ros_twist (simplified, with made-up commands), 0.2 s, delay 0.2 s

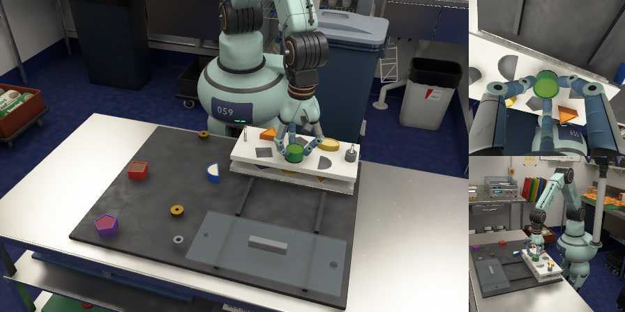R 422 265 103, -1 0 -100, -16 -99 0, 39, tips 0 -29 146, 23 14 146, -23 14 146. Base. Camera 1255 361 711, -76 -23 -61, -29 96 0

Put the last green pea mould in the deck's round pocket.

twist: {linear: {x: 0.000, y: 0.000, z: -0.005}, angular: {x: 0.00, y: 0.00, z: -0.04}}
gripper: {position: 0.025}
thumb: {thumb_x: 0.000, thumb_y: 0.000, thumb_z: 0.000}
index: {index_x: 0.000, index_y: 0.000, index_z: 0.000}
middle: {middle_x: 0.000, middle_y: 0.000, middle_z: 0.000}
cmd_vel: {linear: {x: 0.000, y: 0.000}, angular: {z: 0.00}}
